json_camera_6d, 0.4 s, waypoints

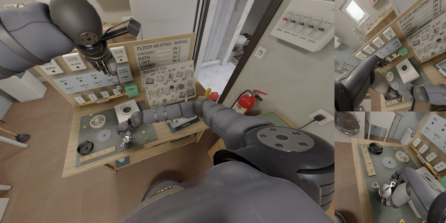R -259 156 689, -8 75 66, -92 -32 25, 39, tips 15 10 124, 15 84 125, 6 43 74, -10 41 66, -21 39 59. L -192 -121 414, 0 61 79, 45 71 -54, 96, tips 15 12 123, 21 -106 124, 4 -106 125, -13 -107 122, -28 -104 102. Base. Head -27 53. Camera 715, 0 -61 -79
{"right": {"position": [-0.259, 0.156, 0.689], "rotation": [-0.394, 0.581, -0.712, -0.915, -0.319, 0.246], "gripper": 0.039, "thumb": [0.015, 0.010, 0.124], "index": [0.015, 0.084, 0.125], "middle": [0.006, 0.043, 0.074], "ring": [-0.010, 0.041, 0.066], "little": [-0.021, 0.039, 0.059]}, "left": {"position": [-0.192, -0.121, 0.414], "rotation": [0.891, -0.361, 0.277, 0.455, 0.707, -0.542], "gripper": 0.096, "thumb": [0.015, 0.012, 0.123], "index": [0.021, -0.106, 0.124], "middle": [0.004, -0.106, 0.125], "ring": [-0.013, -0.107, 0.122], "little": [-0.028, -0.104, 0.102]}, "base": [0.000, 0.000, 0.000], "head": [-0.472, 0.917]}

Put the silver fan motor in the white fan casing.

{"right": {"position": [-0.259, 0.174, 0.713], "rotation": [-0.395, 0.582, -0.711, -0.915, -0.320, 0.245], "gripper": 0.039, "thumb": [0.015, 0.010, 0.124], "index": [0.015, 0.084, 0.125], "middle": [0.006, 0.043, 0.074], "ring": [-0.010, 0.041, 0.066], "little": [-0.021, 0.038, 0.059]}, "left": {"position": [-0.191, -0.121, 0.414], "rotation": [0.891, -0.361, 0.277, 0.455, 0.708, -0.541], "gripper": 0.096, "thumb": [0.015, 0.012, 0.123], "index": [0.021, -0.106, 0.124], "middle": [0.004, -0.106, 0.125], "ring": [-0.013, -0.107, 0.122], "little": [-0.028, -0.104, 0.102]}, "base": [0.000, 0.000, 0.000], "head": [-0.472, 0.917]}
